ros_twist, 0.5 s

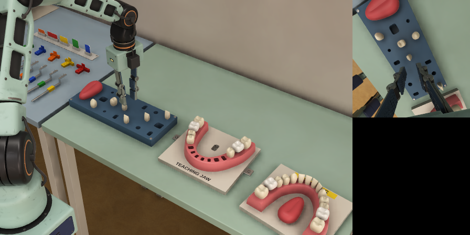R 564 138 98, 0 0 -100, 98 -21 0, 29. Base. Camera -326 -671 1002, 63 44 -64, 58 -81 1

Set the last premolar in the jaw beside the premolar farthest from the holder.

twist: {linear: {x: 0.009, y: 0.128, z: -0.029}, angular: {x: 0.01, y: 0.01, z: 0.40}}
gripper: {position: 0.029}
cmd_vel: {linear: {x: 0.000, y: 0.000}, angular: {z: 0.000}}
